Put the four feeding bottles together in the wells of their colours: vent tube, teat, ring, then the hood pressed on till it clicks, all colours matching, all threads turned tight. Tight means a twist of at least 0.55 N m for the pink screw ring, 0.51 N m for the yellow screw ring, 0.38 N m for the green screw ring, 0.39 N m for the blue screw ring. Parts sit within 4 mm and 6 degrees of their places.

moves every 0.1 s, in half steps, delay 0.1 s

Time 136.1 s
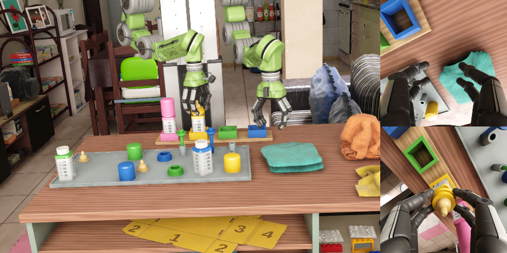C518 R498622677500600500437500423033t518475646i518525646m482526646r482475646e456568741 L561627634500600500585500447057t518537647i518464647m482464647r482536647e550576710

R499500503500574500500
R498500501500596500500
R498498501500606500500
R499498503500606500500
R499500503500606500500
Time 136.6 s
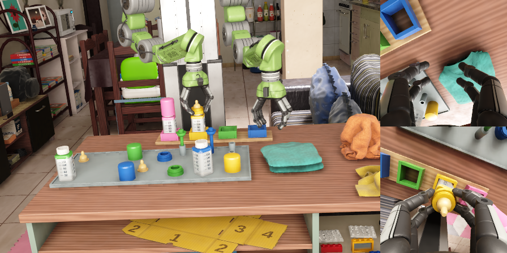C518 R498622677500600500401500484032t519476646i518524646m482525646r482476646e456572740 L561627634500600500585500447057t518537647i518464647m482464647r482536647e550576710

R499502503500608500500
R498506501500608500500
R500510500500606500500
R501514502500606500500
R499518503500608500500
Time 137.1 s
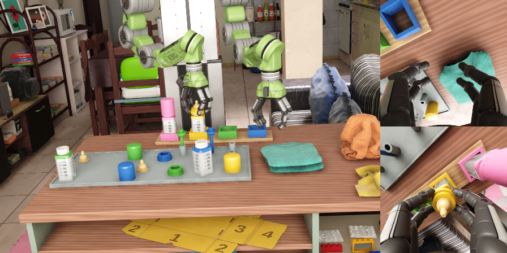C518 R498623677500600500433500574032t519477646i518524646m482525646r482476646e457578739 L560627634500600500585500447057t518537647i518464647m482464647r482536647e550575710

R498518501500608500500
R500518500501608502500
R501518502503606501500
R501518502502606499500e498518501
R498518501500606500500e496508505
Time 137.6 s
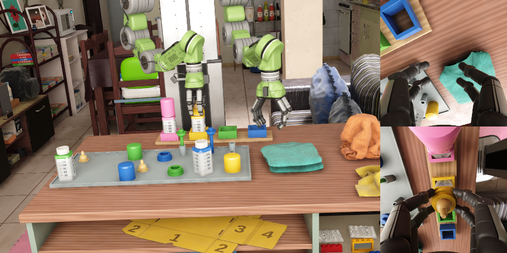C518 R498623677500600500527500596032t519477645i518524645m482525646r482477645e457584738 L560627634500600500585500447057t518537647i518464647m482464647r482536647e550575710

R498518501501604502500
R501518502501586502500
R500518500501566502500e500512500
R500518500502556499500e497506502
R500518500502552499500e499506503
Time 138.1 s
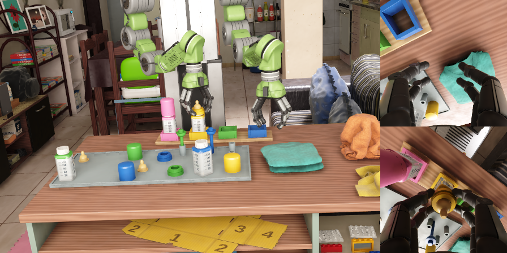C518 R498623677500600500590500544032t519476645i518524645m482525646r482476645e458585738 L560627635500600500585500447057t518537647i518464647m482464647r482536647e550575710

R500518500501540502500e500508500
R502500499500494500500
hold
hold
hold
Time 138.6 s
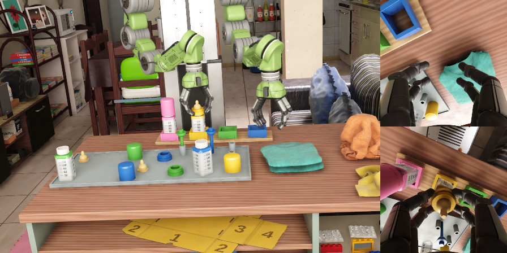C518 R498623677501600500596499529032t519476645i518523645m482525646r482476646e457584738 L560627634500600500585500447057t518537647i518464647m482464647r482536647e550575710

hold
R499498503
hold
R500500500
hold
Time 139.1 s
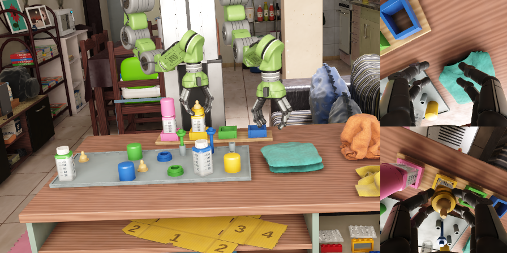C518 R498623677500600500596500529032t519476645i518523645m482525646r482476646e457584738 L561627634500600500585500447057t518537647i518464647m482464647r482536647e550575710

R499498503500500500500
hold
hold
hold
hold
R498502501t500510498i500486496m500485496r500515496 Lt500503500i500497500m500497500r500504500
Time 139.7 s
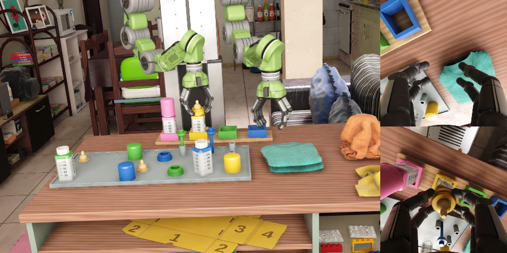C518 R498623677500600500596500529031t519476645i518523645m482525646r482476646e457584738 L561627634500600500585500447057t518537647i518464647m482464647r482536647e550575710

R500504500499500498500t500499500i500499500m500499500r500501500
Ri500501500m500501500r500499500 Li500497500
R498502501500498500500t500499500i500501500m500502500r500499500e498492501 L498496501e501502497
R498500501t500499500i500502500m500502500r500499500 L496478498
R500494500t500498500i500502500m500502500r500498500 L489460491498500501500
R500474500t499490500i500510500m500509500r500490500 L467450467497502502500
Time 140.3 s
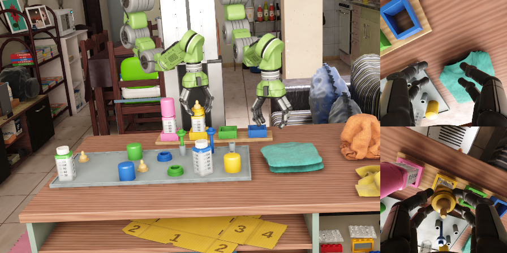C518 R498623677500600500595500530036t519473646i518526646m482527646r482473646e457583739 L560625634500600500585500447062t518539647i518461647m482461647r482540647e550574710

R497450495t499490500i500513500r500488500 L443452442493504505500
R486432476t499493501i500510501r500492500 L427468426492506506500
R473426451i500504501r500497500 L420488419490506507500
R455446424 L418496416488506508500
R441476407e499452445 L418502416488504508500e486488469
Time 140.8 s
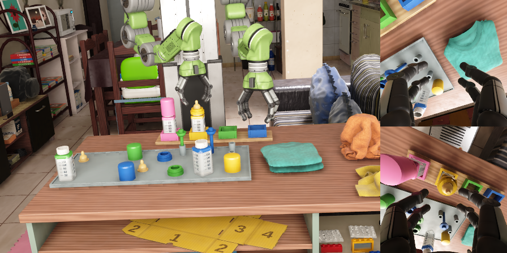C518 R496609671501600500595499530058t518463647i518538646m482536646r482463646e458573734 L545616618495600494583501444062t518539647i518461647m482461647r482540647e546566698

R428494406 L419510418487504506500e469474441
R420498412 L424522421489506505500
R412500422498502501500 L440546442491504504500
R406502431 L461566464492502503500
R408508444 L481560484
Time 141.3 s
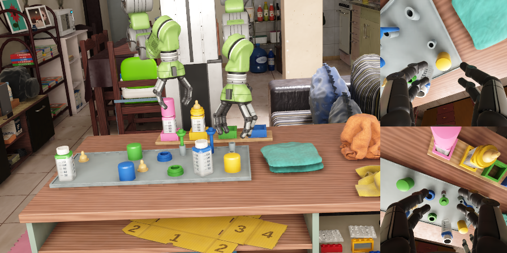C518 R476607647501600501596499529058t518463647i518537647m482536646r482463646e456565719 L525622597489599487580501440063t518539647i518461647m482461647r482540647e538558683

R417512458 L495540496
R442514477
R469514490 L501506504
R489510498 L502500503498500501500
hold
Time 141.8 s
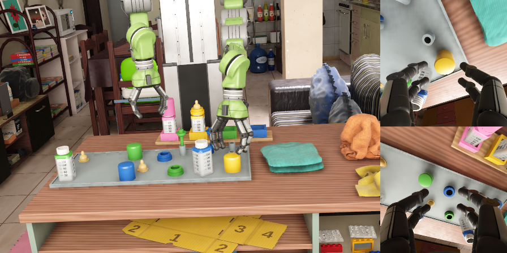C518 R458610637501600500596499529058t518463647i518537647m482536646r482463646e450565712 L522631594489598485580500440063t518539647i518461647m482461647r482540647e537558680

hold
hold
hold
hold
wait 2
R501498502 L502496506
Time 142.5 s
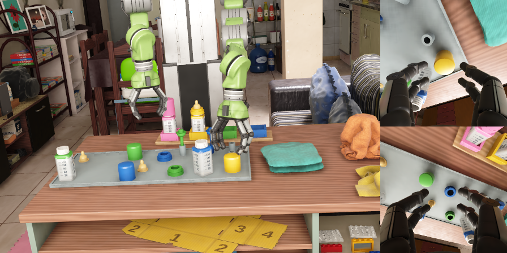C518 R457611637500600500596500529058t518463647i518537647m482536646r482463646e450566712 L522631594488598485580500440063t518539647i518461647m482461647r482540647e537559680

hold
hold
hold
R499498503 L501514504t500495500i500505500m500505500r500495500e501482494
L502532506
L505534507t500495500i500505500m500505500r500495500
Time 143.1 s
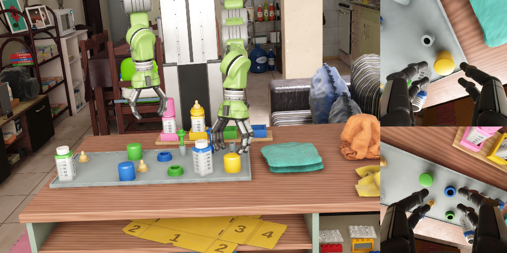C518 R457610637500600500596500529058t518463647i518537647m482536646r482463646e450566712 L522633594488598485580500440061t518539647i518461647m482462647r482539647e537558680

L503530505t500495500i500505500m500505500r500495500
L499518503t500495500i500505500m500505500r500495500
L499510506t500495500i500505500m500505500r500495500
Lt500495500i500505500m500506500r500494500
L501498504t500494500i500505500m500506500r500494500
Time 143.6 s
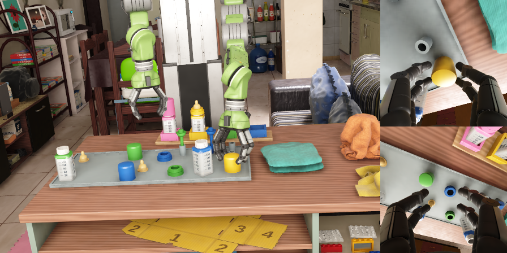C518 R457610637500600500596500529058t518463647i518537647m482536646r482463646e450565712 L523640595488598485580500440045t518530647i518469647m482469647r482532647e537557679

Lt500494500i500506500m500506500r500494500
Lt500494500i500506500m500501500r500499500
Lt500499500i500506500
Lt500497499i500504499m500506499r500494499
Lt500492497i500511496m500514496r500486496
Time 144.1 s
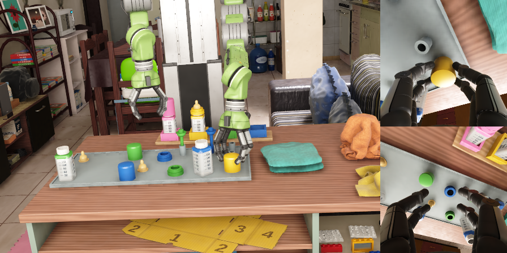C518 R457610637500600500596500529058t518463647i518537647m482536646r482463646e450565712 L523640595488598485580500440033t518524647i518475647m482472647r482528647e537557679

Lt500488496i500514495m500518495r500482495
Lm500516495
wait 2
R499494503e501494497 L501492504e499488498
R499480503e501480497 L501478504e501476497
R499466503e501468497 L501464504e500470500
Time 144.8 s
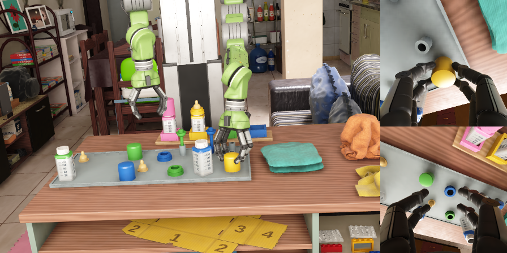C518 R457610637500600500596500529058t518463647i518537647m482536646r482463646e450565712 L523639595488598485580500440030t519523646i518477646m482474647r482525647e537557679

R499462503e499466496 L500460507e500468500
R501468504e501468497 L500466507e501462497
R499482503e501480497 Le498470494
hold
hold
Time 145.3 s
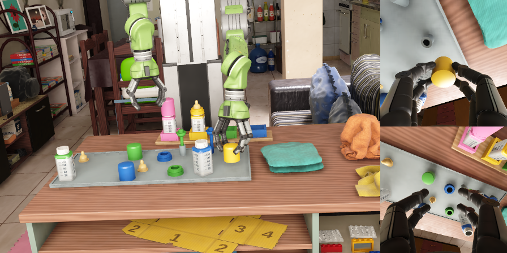C518 R457602637500600500596500529058t518463647i518537647m482536646r482463646e450557712 L523632595488598485580500440030t519523646i518477646m482474647r482525647e537549679

hold
hold
L500472507
L498446508
L495420521t500490497i500514496m500516495
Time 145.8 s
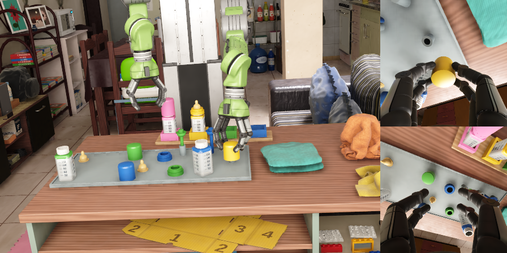C518 R457603637500600500596500529058t518463647i518537647m482536646r482463646e450557712 L523629595488598484580500440030t519523646i518477646m482474647r482525647e537550680

L491402536t500488496i500516494m500518494r500482494e497518538
L485402559500498500500t500487496i500518494m500520494r500480494
L477416579t500486495i500519493m500521493r500479493
L469444599503496501500
L466466609503496501500r500480493
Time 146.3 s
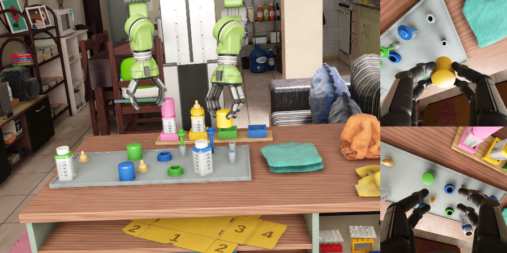C518 R457603637500600500596500529058t518463647i518537647m482536646r482463646e450557712 L519606609489598483581499441029t519522646i518477646m482475646r482525646e536556693

L466484616503496501500
R501498502 L465492619503496501500
L463496618503496501500
L464496617504496499500
L464496617504496499500
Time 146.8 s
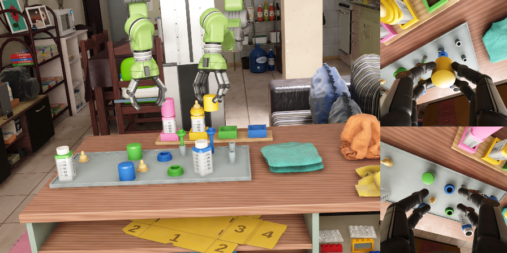C518 R457602637500600500596500529058t518463647i518537647m482536646r482463646e450557712 L510602640489598482583499445028t519522646i518477646m482475646r482524646e535565719

L464496617503496501500
L463496618
L466498616503496501500
L472510600
L477522576503498501500e520512547
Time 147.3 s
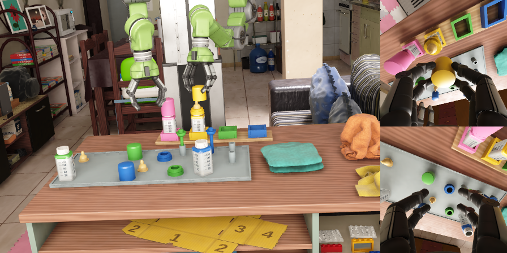C518 R457602637500600500596500529058t518463647i518537647m482536646r482463646e450557712 L501600670490598482585499448028t519522646i518477646m482475646r482524646e539567744

L486528543
L493528515
L498518501t499489497i500516495m500518495r500483495
Lt499491497i501513496m501515496r501486496
hold
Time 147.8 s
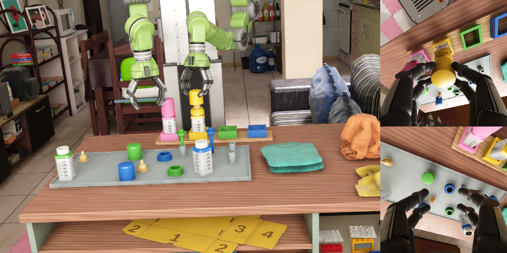C518 R457603637500600500596500529058t518463647i518537647m482536646r482463646e450557712 L498606678490598483586500448029t519522646i518477646m482474647r482525647e543569751

hold
hold
hold
hold
hold
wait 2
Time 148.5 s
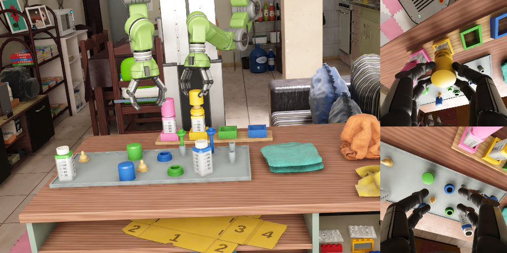C518 R457602637500600500596500529058t518463647i518537647m482536646r482463646e450557712 L498606678490598483586500448030t519523646i518477646m482474647r482526647e543569751

hold
hold
L501500502
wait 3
L499514503t500485495i501520493m501523492r501477492
L499526506502502499500t500481493i501526490m501529489r501472489
L501524504502516499500m501529489r501471489
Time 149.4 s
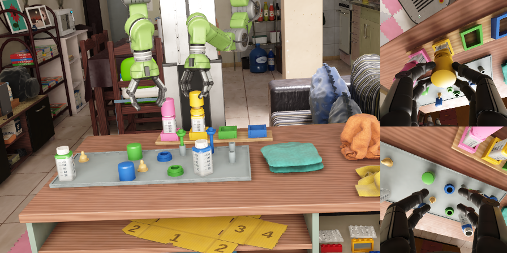C518 R457602637500600500596500529058t518463647i518537647m482536646r482463646e450557712 L499609678490598483586500448030t519523646i518477646m482474647r482525647e543570751

L501516502500530500500m501529489r501471489
L501510502500536500500t499481493m501529489r501472489
L501506502500536500500m501529489r501472489
L500506500500536500500t499479491i501530487m501533486r501468486
L500508500498534501500t499481493i501526490m501529489r501472489
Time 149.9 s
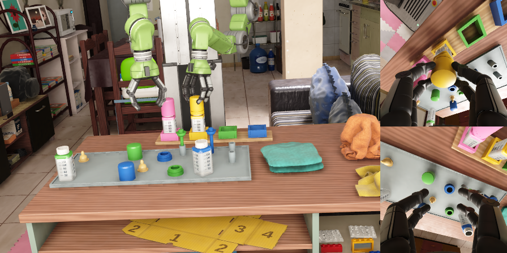C518 R457602637500600500596500529058t518463647i518537647m482536646r482463646e450557712 L499612678486598488568500426029t519522646i518477646m482474647r482525646e543572751

L501514502500522500500i501526490m501529489r501472489
L501522502t499479491i501530487m501533486r501468486
L501532504t499477490i501534485m501536484r501465484
L501540504t499474488i500537482m500539481r500462482
hold
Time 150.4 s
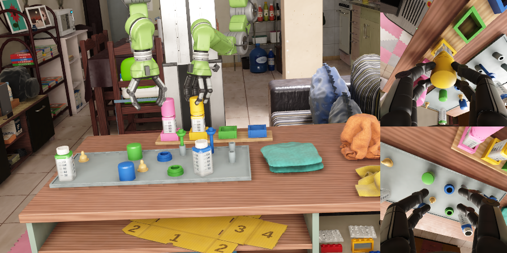C518 R458602637500600500596500529058t518463647i518537647m482536646r482463646e450557712 L499613678484598488557499418028t520521645i518477645m482475646r482525646e542573750

hold
L501528502
L501520502
L499512503
L501504504
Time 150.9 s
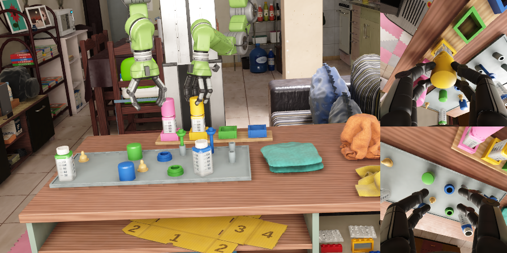C518 R457602637500600500596500529058t518463647i518537647m482536646r482463646e450557712 L499613678485598489557500418027t520521645i518477645m482475646r482525646e542573750

L501504504
hold
hold
hold
L499498503500500500500
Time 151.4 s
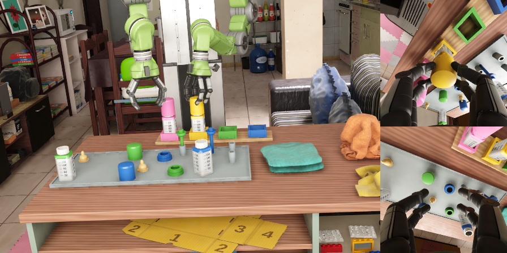C518 R457602637500600500596500529058t518463647i518537647m482536646r482463646e450557712 L499613678485598489557500418027t520521645i518477645m482475646r482525646e542573750

hold
hold
L501500502
Lt499479491i500532486m500534486r500467486
L499502503t499491497i500514496m500515496r500485496
L499504503498498501500t500501500i500500501m500500501r500500501
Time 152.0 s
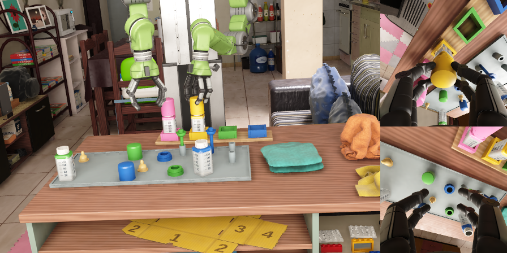C518 R457602637500600500596500529058t518463647i518537647m482536646r482463646e450557712 L499613678485598490557500418028t520521645i518477646m482475646r482525646e542573750

Lt500501500i500499500m500499500r500501500
L502504503500498500500t500501500i500498500m500499500r500501500
L501502502t500501499m500498499r500501499
L501496502t500504500i500496500m500496500r500503500
L499476503500498500500t499512501i500488501m500489500r500510500
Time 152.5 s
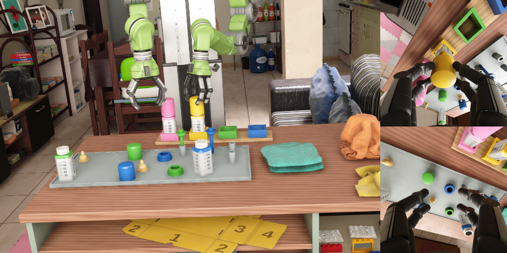C518 R457602637500600500596500529058t518463647i518537647m482536646r482463646e450557712 L499613678485598489558500418034t520524645i518475646m482472646r482528646e543573751

L499450503t499512501i500487500r500512500
L499444503t499508501i500492500m500495500r500506500
L501454502
L501474502t499500500
L500490500
